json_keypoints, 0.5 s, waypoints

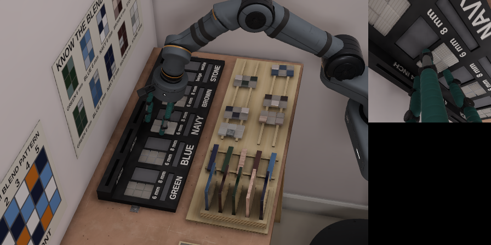R 690 -154 38, 26 -7 -96, -93 26 -27, 57. Base. Camera 562 1156 1309, 3 -71 -70, -100 2 -6
{"arm": {"points": [659.1, -145.9, 153.4, 725.4, -164.3, 47.9, 654.4, -144.1, 27.5]}, "base": [0.0, 0.0, 0.000]}

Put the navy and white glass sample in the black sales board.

{"arm": {"points": [659.2, -145.9, 152.1, 732.5, -166.4, 48.6, 647.5, -142.1, 24.2]}, "base": [0.0, 0.1, 0.000]}
